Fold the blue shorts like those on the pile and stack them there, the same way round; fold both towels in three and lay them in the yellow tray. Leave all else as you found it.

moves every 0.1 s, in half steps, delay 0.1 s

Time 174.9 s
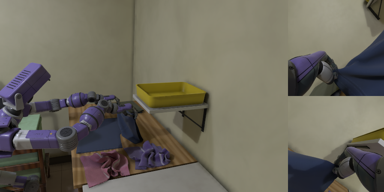C518 R487638561556580522574440530000t517547621i523560626m504555625r488550622e411634476 L449657658556579524426561470000t512453620i520440625m502439626r487446622e332650629

R523502517 L515500518 B488500497
R519500517500498500500 L515500516500498500500 B488500497
R517500516 L514498514 B489500497
R517500516 L514500512 B489500498
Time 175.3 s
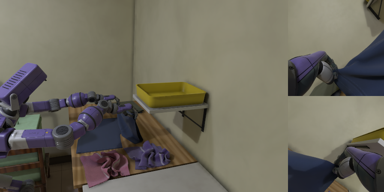C518 R487638561556580523573439531000t517547621i523560626m504555625r488550622e406633479 L449657658556580524426561470000t512453620i520440625m502439626r487446622e333648625

R516498514 L510500515 B490500498
R514500512 L510500513500498500500 B491500498
R512498512500498500500 L510498511 B492500498
R512502510 L512500510 B493500498
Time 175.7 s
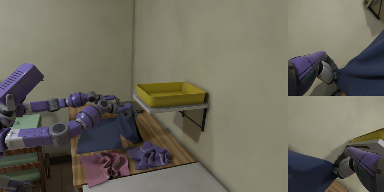C518 R487638562556580523574439530000t517547621i523560626m504555625r488550622e401631482 L449657658556580524426561470000t512453620i520440625m502439626r487446622e333647621

R509500509 L507500509 B494500498
R509500507 L507500507 B495500498
R507500507 L505500505 B496500499
R505500505 L505498503 B496500499
